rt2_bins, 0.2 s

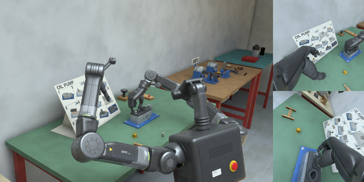R 595 56 82, 0 0 -100, -7 100 0, 10, tips 16 29 124, 15 65 126, 6 43 74, -10 40 66, -22 39 60. L 457 332 260, 8 -50 -86, -99 -17 1, 70, tips 15 -4 125, 24 -89 126, 6 -89 126, -10 -40 66, -22 -39 60. Base. Camera -636 844 714, 80 -51 -33, -52 -85 5

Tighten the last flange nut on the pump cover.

0 128 128 128 128 128 128 227 128 129 128 128 127 128 128 128 128 128 128 128 128 128 128 128 128 128 128 128 128 68 128 128 128 128 128 128 128 128 128 128 128 128 128 128 128 128 128 128
